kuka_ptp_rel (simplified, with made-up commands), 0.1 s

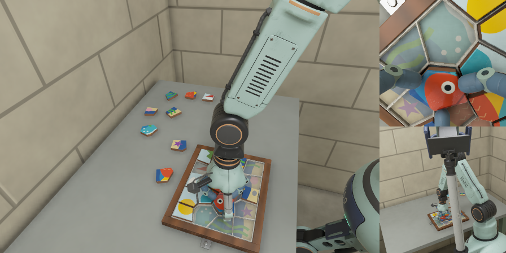R joints -14 28 122 5 22 78, 377 116 27, 0 7 -100, 35 -93 -6, 44, tips 0 -34 135, 24 13 132, -25 14 132. Torso joints 276. Base. Camera 315 467 580, 29 -71 -64, -94 -33 -5

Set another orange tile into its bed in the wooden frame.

PTP_REL {A1 -0.02, A2 0.18, A3 0.00, A4 0.02, A5 -0.18, A6 -0.01}
GRIP(29.5)
